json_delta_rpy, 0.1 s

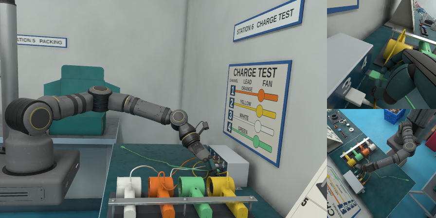R 644 -29 39, 53 -2 -85, -3 -100 0, 6, tips 15 26 90, 15 50 92, 6 38 52. Base. Camera 345 -799 356, 15 98 -14, 99 -14 5

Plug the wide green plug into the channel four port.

{"arm": {"position": {"x": 1.4, "y": 0.3, "z": 0.2}, "grip": 0.00}}
